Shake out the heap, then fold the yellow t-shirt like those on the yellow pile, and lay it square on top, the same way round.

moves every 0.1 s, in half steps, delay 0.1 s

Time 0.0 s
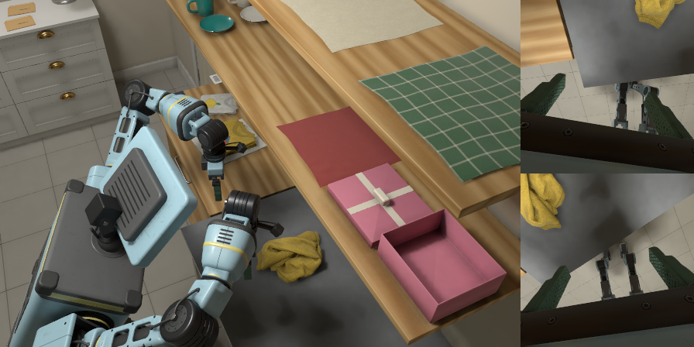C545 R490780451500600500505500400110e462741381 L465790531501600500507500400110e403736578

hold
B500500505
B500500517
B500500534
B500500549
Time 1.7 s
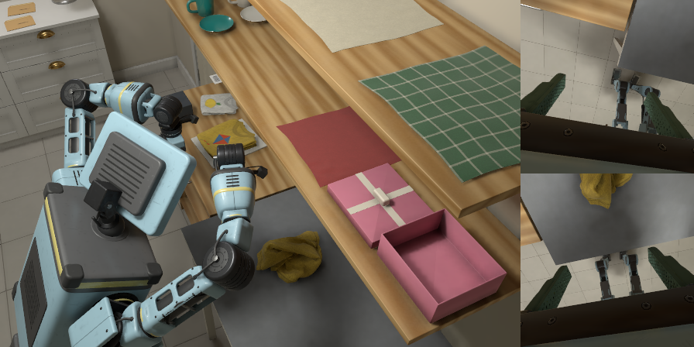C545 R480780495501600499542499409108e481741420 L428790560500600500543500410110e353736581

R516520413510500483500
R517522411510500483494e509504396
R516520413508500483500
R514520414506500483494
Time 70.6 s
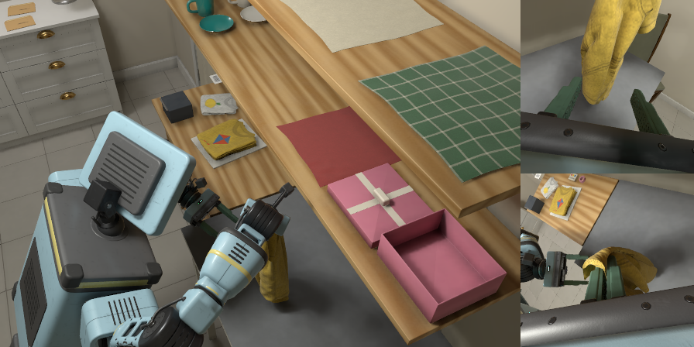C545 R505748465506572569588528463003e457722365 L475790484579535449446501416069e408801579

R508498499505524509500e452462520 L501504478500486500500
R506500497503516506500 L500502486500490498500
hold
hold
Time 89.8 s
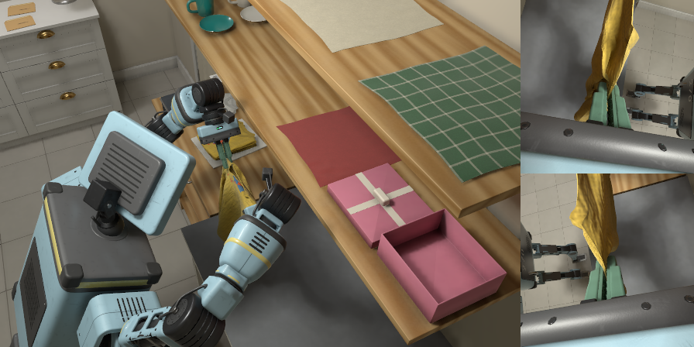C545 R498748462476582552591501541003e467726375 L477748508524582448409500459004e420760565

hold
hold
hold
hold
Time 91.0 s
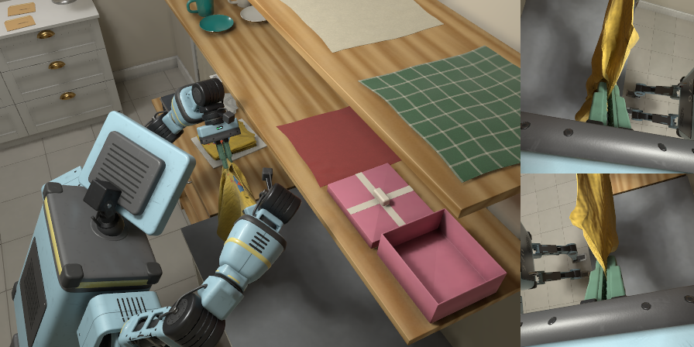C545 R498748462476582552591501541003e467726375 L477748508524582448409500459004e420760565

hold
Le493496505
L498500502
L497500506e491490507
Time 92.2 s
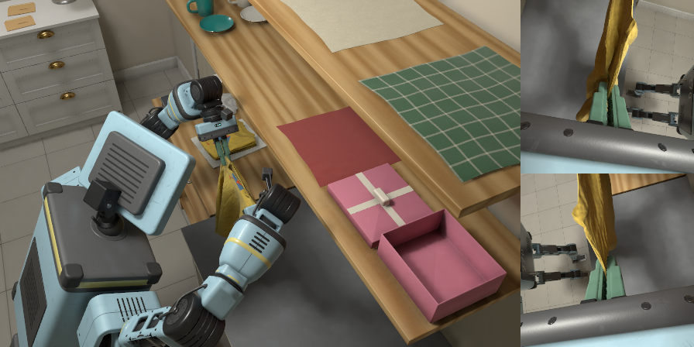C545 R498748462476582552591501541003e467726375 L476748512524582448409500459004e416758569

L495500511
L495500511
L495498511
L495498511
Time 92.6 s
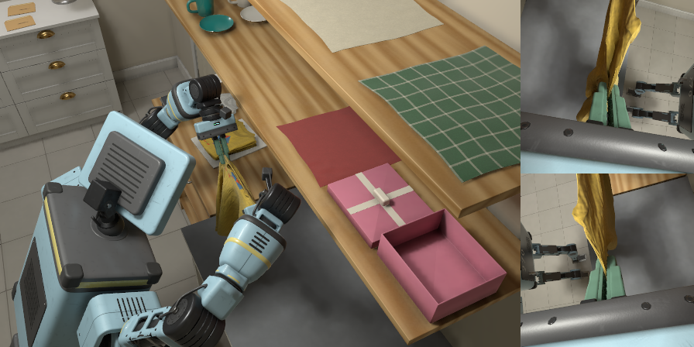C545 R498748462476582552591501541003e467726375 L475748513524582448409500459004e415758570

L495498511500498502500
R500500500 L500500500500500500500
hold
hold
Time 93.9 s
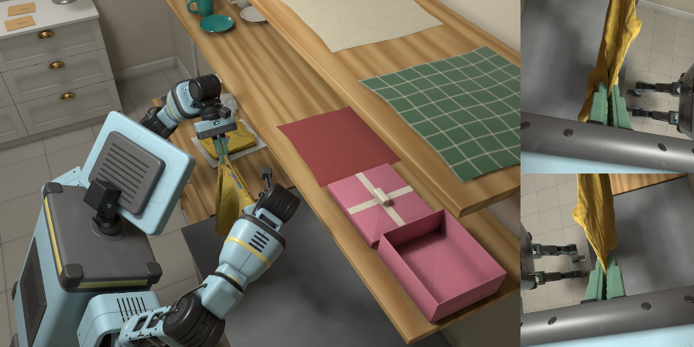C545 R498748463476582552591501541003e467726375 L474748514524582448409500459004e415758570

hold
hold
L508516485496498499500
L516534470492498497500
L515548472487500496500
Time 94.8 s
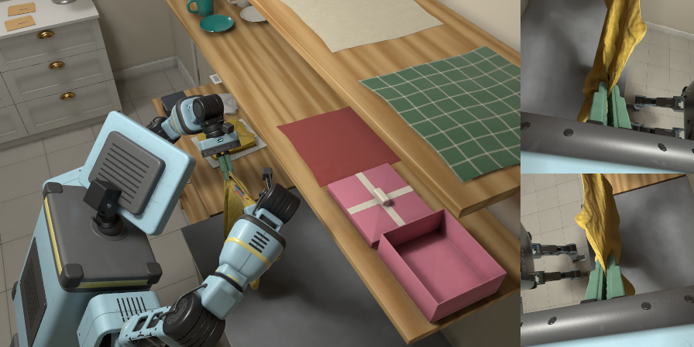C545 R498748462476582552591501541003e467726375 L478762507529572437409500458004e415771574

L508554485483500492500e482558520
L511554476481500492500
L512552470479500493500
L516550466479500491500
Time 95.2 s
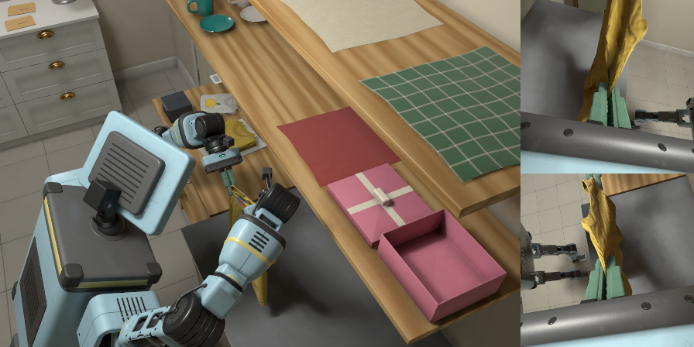C545 R498748462476582552591501541003e467726375 L480773503533561428409500458004e412785578

L516552466479500491500
L516552466479500491500
L516550466479500491500
L519544457481500492500
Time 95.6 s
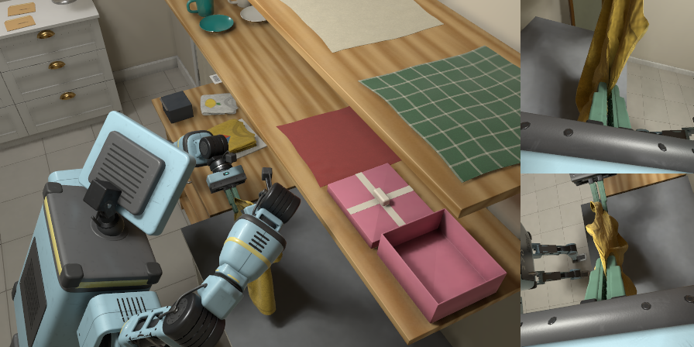C545 R498748462476582552591501541003e467726375 L483784495537546419409500458004e410800578

L522538451483500492500
L526534446483500492500
L526534446481500492500e508548471
L524534449481500492500
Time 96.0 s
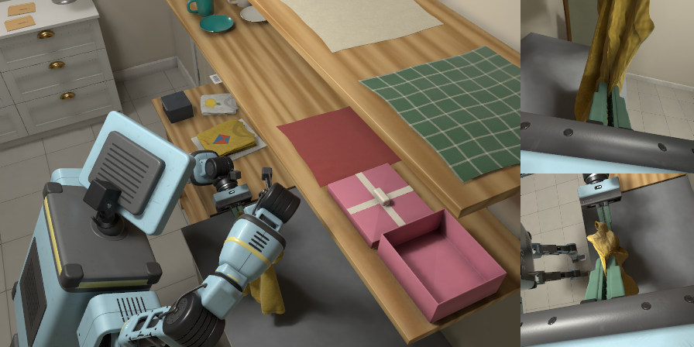C545 R498748462476582552591501541003e467726375 L487791486539534415409500458004e412812572

L522532453483498492500
L514520468489498495500
hold
hold
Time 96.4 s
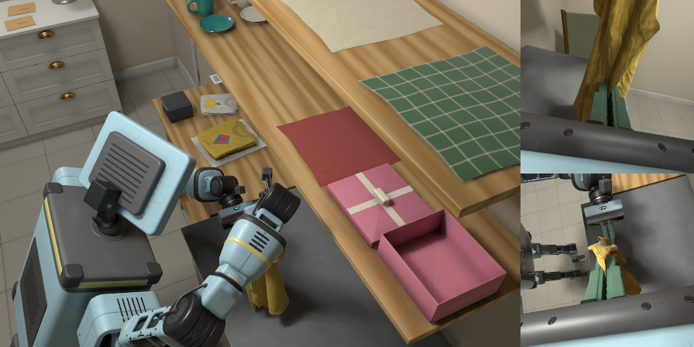C545 R498748462476582552591501541003e467726375 L492797476541521411409500458004e413820566

hold
hold
hold
L500502502500500500540
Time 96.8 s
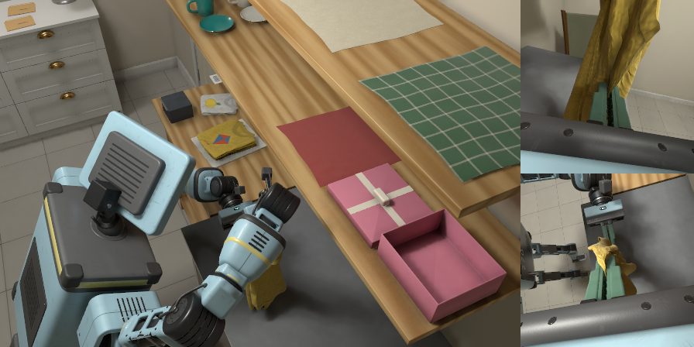C545 R498748462476582552591501541003e467726375 L492797476541521411409500458004e413821566

L500502502500500500540
L498502502502500500540
L498498502502500500527
hold
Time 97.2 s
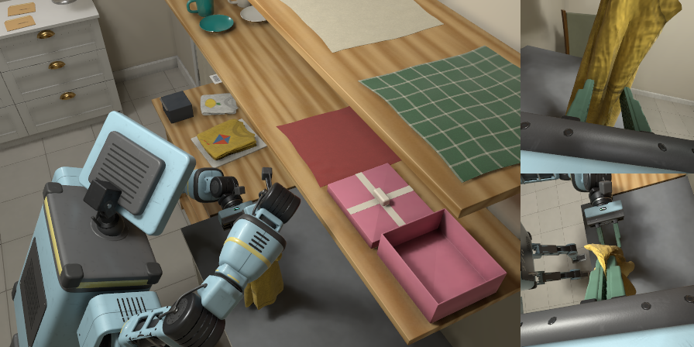C545 R498748462476582552591501541003e467726375 L492798476541521412409500458044e413821566

hold
hold
hold
hold
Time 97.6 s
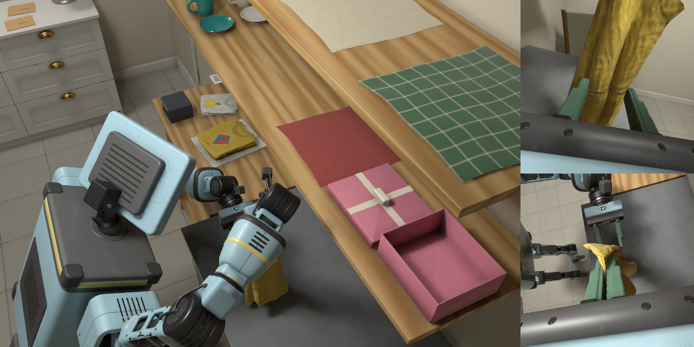C545 R498748462476582552591501541003e467726375 L492798476541522412409500458050e413821566

hold
hold
hold
hold
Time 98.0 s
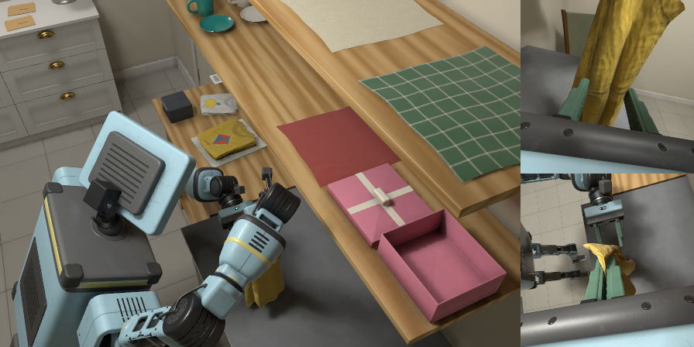C545 R498748462476582552591501541003e467726375 L492798476541522412409500458050e413820566

hold
hold
hold
hold
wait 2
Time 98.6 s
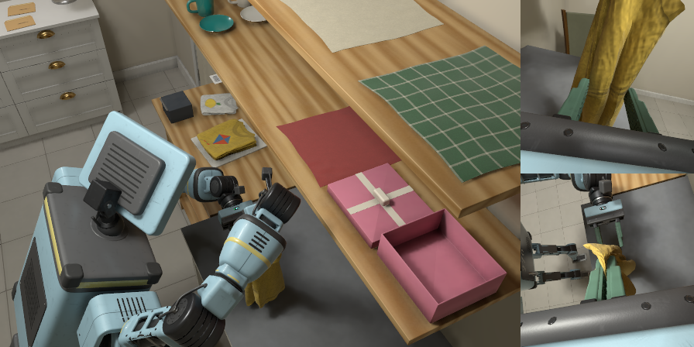C545 R498748462476582552591501541003e467726375 L492798476541522412409500458050e413820566

hold
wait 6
L498496498500492502500
L496492497500484502500
L494490497502480502500
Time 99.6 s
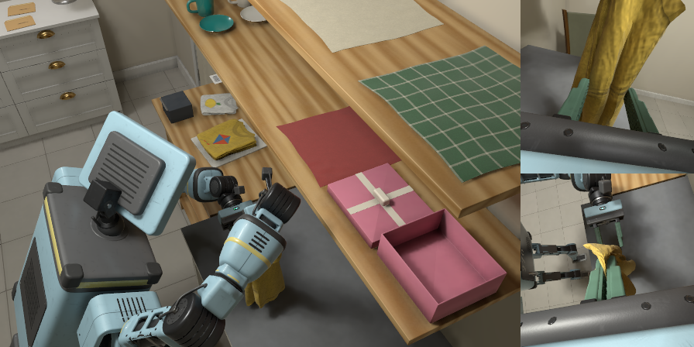C545 R498748462476582552591501541003e467726375 L492797476543522413410499456050e413820566

L492492497502480502500
L492490497502480500500
L492490497502480500500
L494490499502480502500
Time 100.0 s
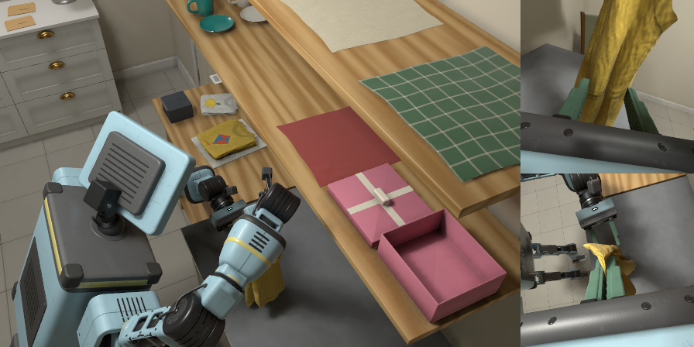C545 R498748462476582552591501541003e467726375 L490795476554523419417499444050e412818569

L494492499500480502500
L496494499500488500500
L498498500500496500500
hold
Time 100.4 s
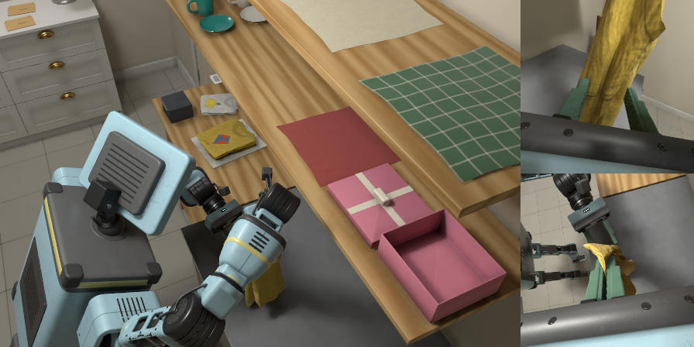C545 R498748462476582552591501541003e467726375 L489793475565524428426500433050e412818569

L500500500
L502500498500500500495
L507500491
L512502484500500500495
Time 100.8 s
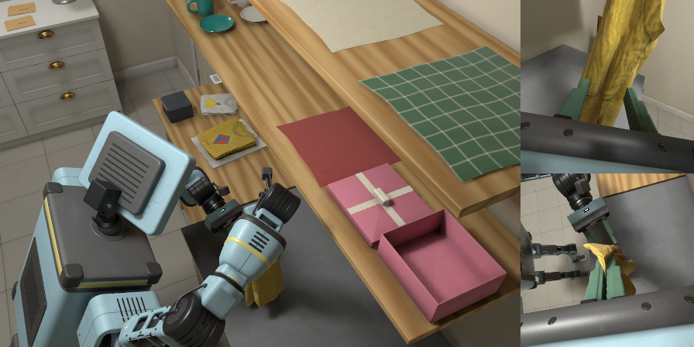C545 R498748462476582552591501541003e467726375 L489793475565524428426500433049e412818568

L516504482
L516504484
L509502489
hold
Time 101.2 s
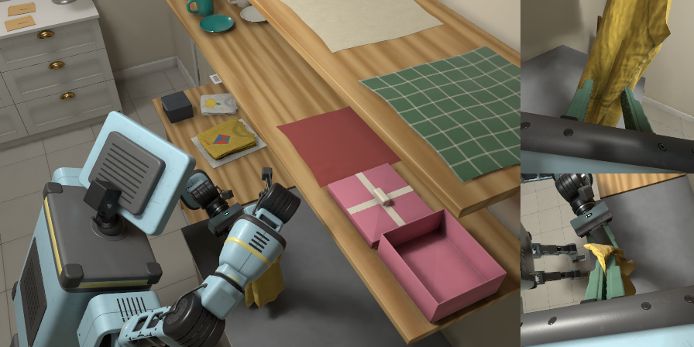C545 R498748462476582552591501541003e467726375 L492794472565524428426500433040e415818565

L500500500
hold
hold
hold
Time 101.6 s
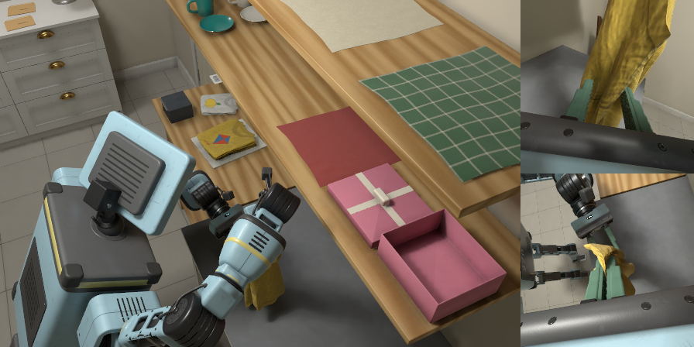C545 R498748462476582552591501541003e467726375 L492794471565524428426500433040e416818565

hold
hold
hold
hold
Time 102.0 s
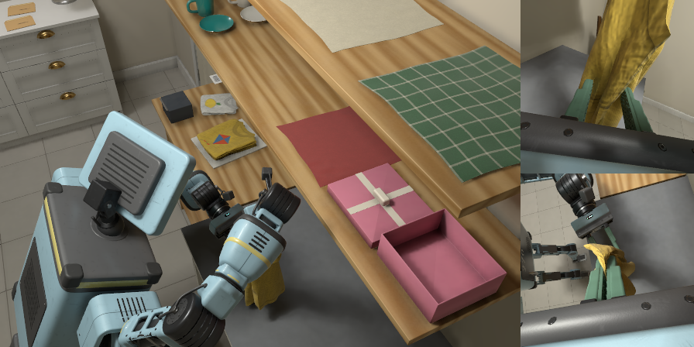C545 R498748462476582552591501541003e467726375 L492794471565524428426500433040e416818565

hold
hold
hold
hold
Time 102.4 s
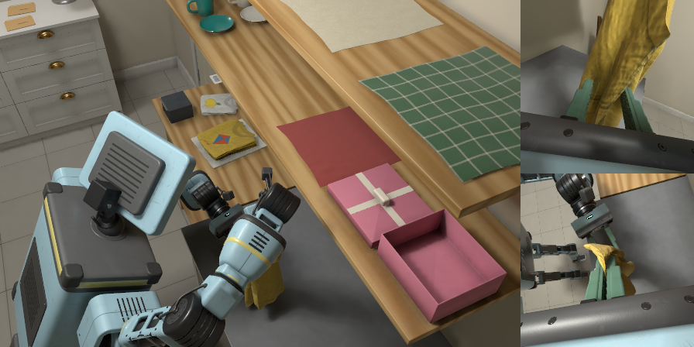C545 R498748462476582552591501541003e467726375 L492794471565524428426500433040e416818565

hold
hold
hold
L500500500500500500487
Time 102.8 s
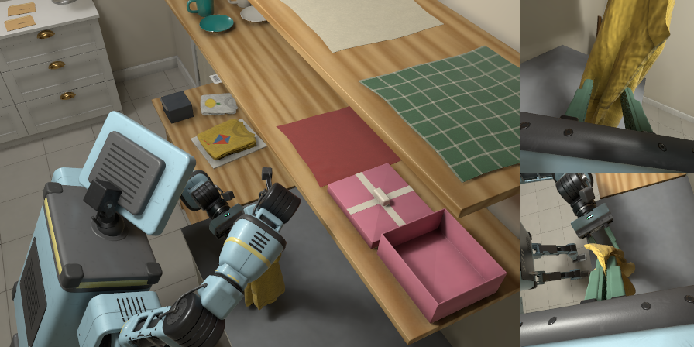C545 R498748462476582552591501541003e467726375 L492794471565524428426500433040e416818565

hold
hold
hold
L500500500500500500490
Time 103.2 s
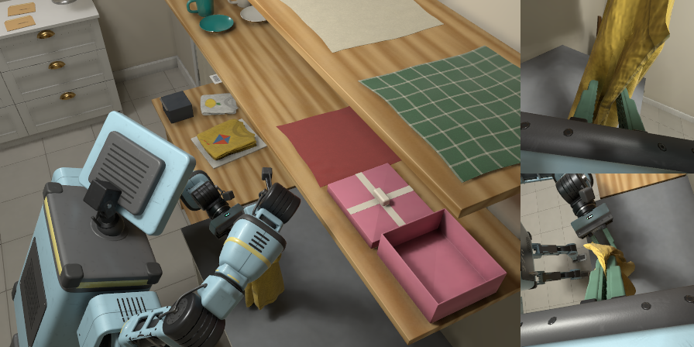C545 R498748462476582552591501541003e467726375 L492794471565524428426500433027e416818565

L500500500500500500490
L500500500500500500496
hold
hold
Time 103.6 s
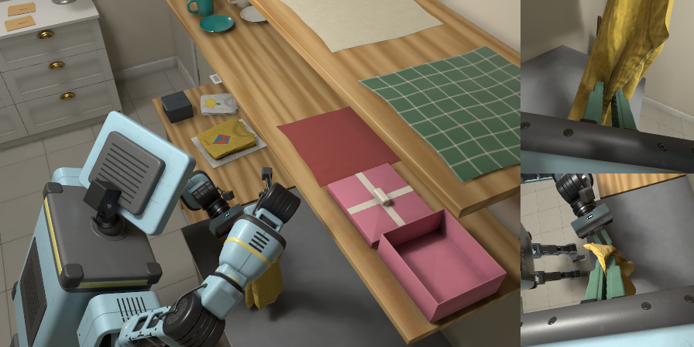C545 R498748462476582552591501541003e467726375 L492794471565524428426500433013e416818565

hold
L500500500500500500494
L500500500500500500494
hold
hold
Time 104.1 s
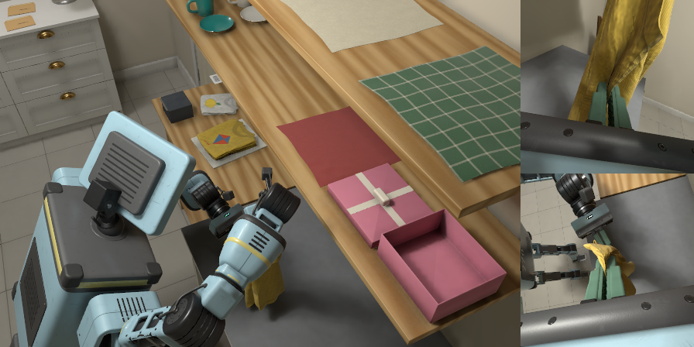C545 R498748462476582552591501541003e467726375 L492794471565524428426500433005e416818565

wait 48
L493488523507504505500
L484478548511508509500
L479472559513510510500
L479474557513510510500
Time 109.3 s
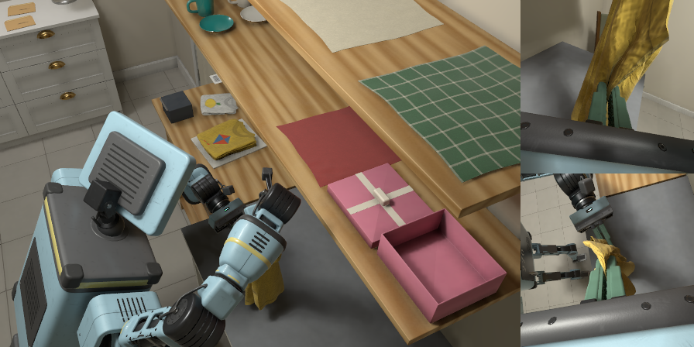C545 R498748462476582552591501541003e467726375 L491791476563529428424500435005e414813569

L481474557513510510500
L481472555513510510500
L482464549518510512500
L483454540520510512500
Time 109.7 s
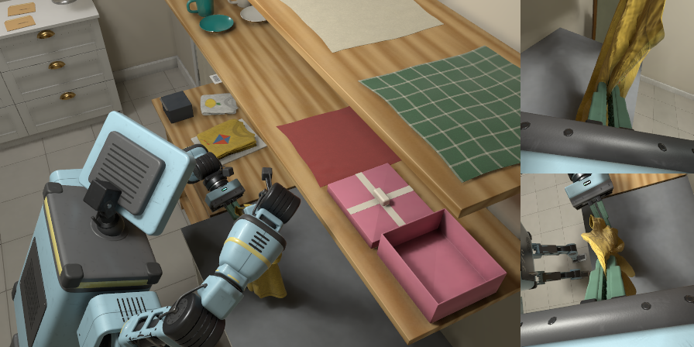C545 R498748462476582552591501541003e467726375 L486786489555541427420500440005e411804576

L482448536520512512500
L482448534520512512500
L482448536520510512500
L484448534520510512500e511430493
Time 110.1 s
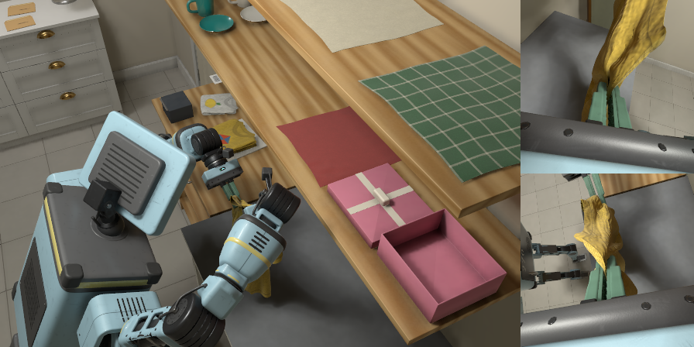C545 R498748462476582552591501541003e467726375 L483777496545554429416500446005e412791577

L487442526520510512500e516424484
L490438517522508511500e519420475
L494436513521508509500
L494436513521508509500
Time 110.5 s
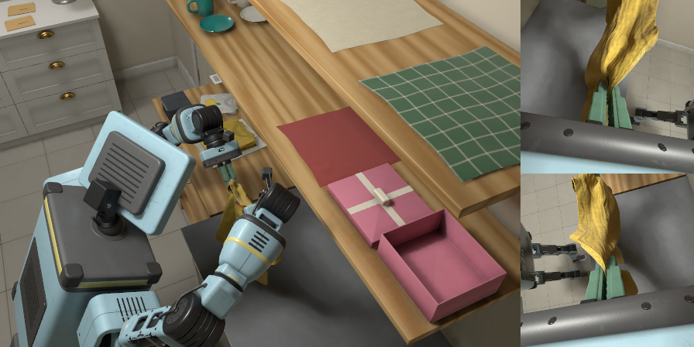C545 R498748462476582552591501541003e467726375 L480763503534570437412500453005e415775574

L494438513521508509500
L496440513519508510500
L497462506513504506500
L498488502
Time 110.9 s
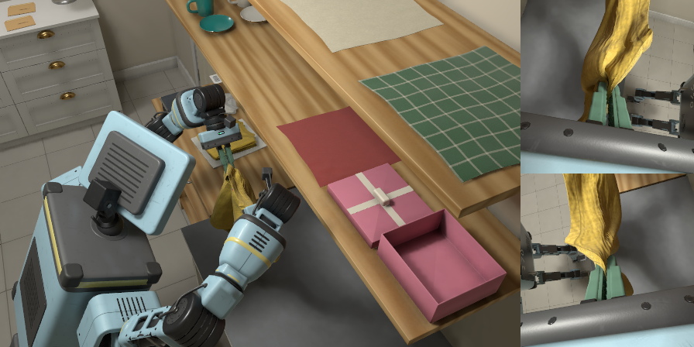C545 R498748462476582552591501541003e467725375 L478749506524581446409500459005e419759566

L500500502
hold
hold
hold
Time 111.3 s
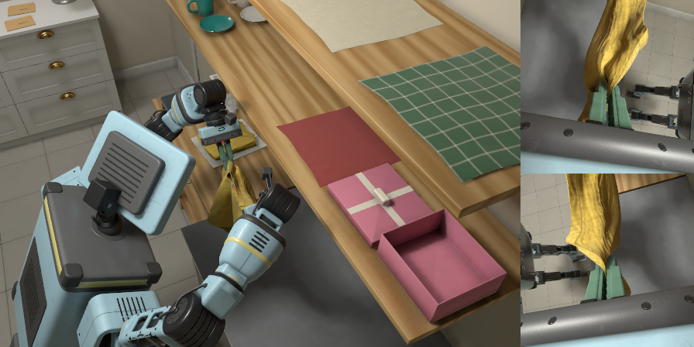C545 R498748462476582552591501541003e467726375 L478748507523582448409500459005e419757564

hold
L500500502
L499500506
L497500508
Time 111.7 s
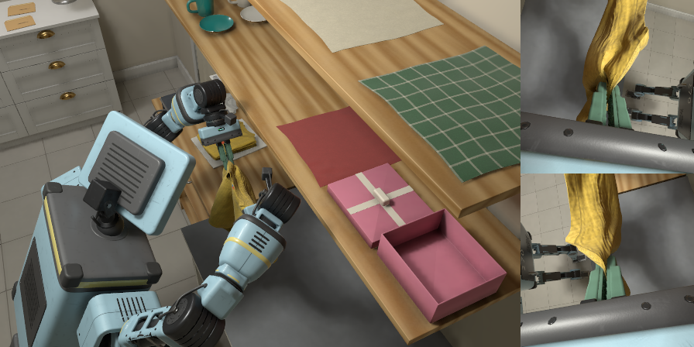C545 R498748462476582552591501541003e467725375 L478748506524582448409500459005e419757565

L495500511
L495500511
L495500511
L495500511
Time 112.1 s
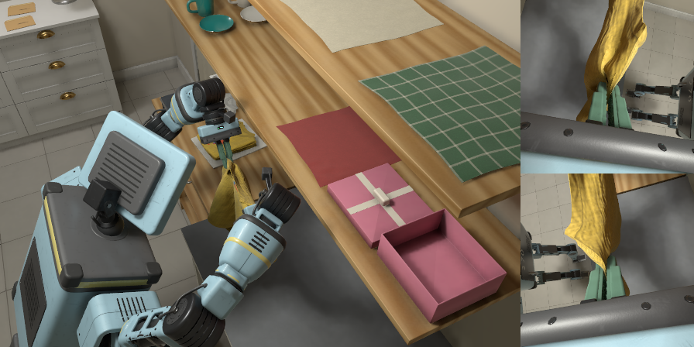C545 R498748462476582552591501541003e467725375 L477748509524582448409500459005e419758566

L495500511
L495500511
L495500511
L496500513
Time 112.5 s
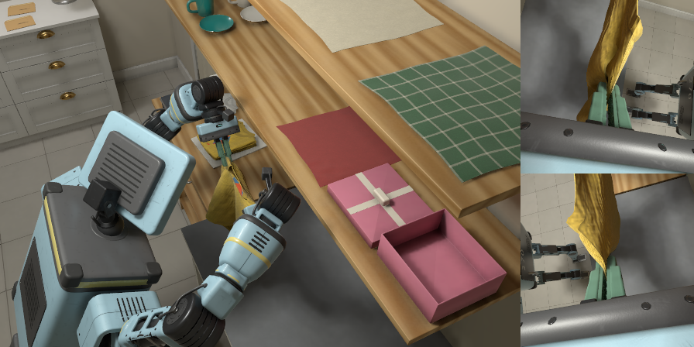C545 R498748462476582552591501541003e467725375 L476748511524582448409500459005e418758567

L496500513498500498500
L495500511
L495500511500500500500
L495498509
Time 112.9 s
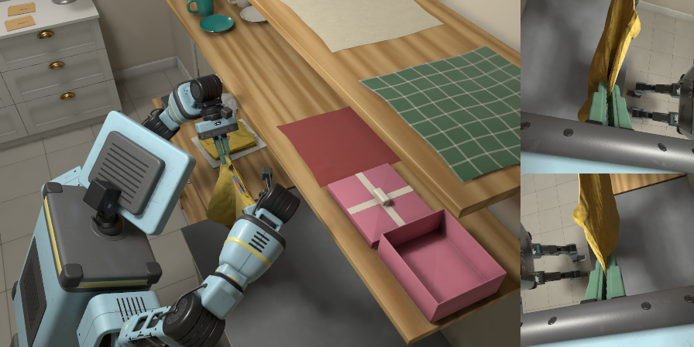C545 R498748462476582552591501541003e467726375 L475748513524581447409500459005e416759569

hold
R500500500 L502500498
hold
hold
